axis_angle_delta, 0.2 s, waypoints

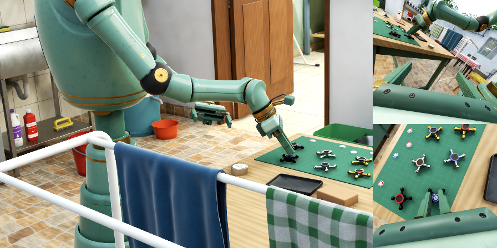R 576 -122 40, 52 1 -86, 1 -100 0, 17. L 320 155 45, 22 -97 -7, -94 -23 26, 110. Camera 552 -1871 677, -15 94 -30, 99 14 -6

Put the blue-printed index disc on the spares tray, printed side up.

right position: 0.1 -1.0 1.9; rotation: -0.01 0.02 -1.00 1.0; gripper: 1.6
left position: 0.0 0.0 0.0
